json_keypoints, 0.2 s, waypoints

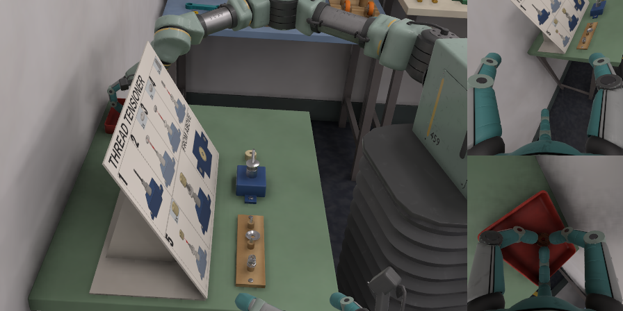R 685 -413 18, 47 -9 -88, 25 -94 24, 21, tips 0 -21 132, 15 7 132, -15 7 132. L 514 414 207, 45 -77 -44, -85 -52 4, 142, tips 0 82 147, 71 -41 147, -71 -41 147. Base. Camera 679 816 742, -17 -81 -56, -98 17 5
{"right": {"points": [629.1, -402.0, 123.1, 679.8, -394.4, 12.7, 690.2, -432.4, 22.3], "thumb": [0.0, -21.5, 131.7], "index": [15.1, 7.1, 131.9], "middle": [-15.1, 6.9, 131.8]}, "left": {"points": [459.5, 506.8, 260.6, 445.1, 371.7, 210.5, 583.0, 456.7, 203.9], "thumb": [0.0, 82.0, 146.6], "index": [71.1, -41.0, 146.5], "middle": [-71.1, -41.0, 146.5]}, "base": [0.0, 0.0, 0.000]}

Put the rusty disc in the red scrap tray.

{"right": {"points": [629.6, -403.4, 120.2, 678.5, -390.5, 8.6, 691.5, -436.3, 19.8], "thumb": [0.0, -24.6, 131.6], "index": [19.1, 10.1, 131.8], "middle": [-20.0, 9.9, 131.7]}, "left": {"points": [459.4, 507.5, 260.3, 445.1, 372.4, 210.1, 583.0, 457.4, 203.8]}, "base": [-0.9, 0.1, -0.001]}
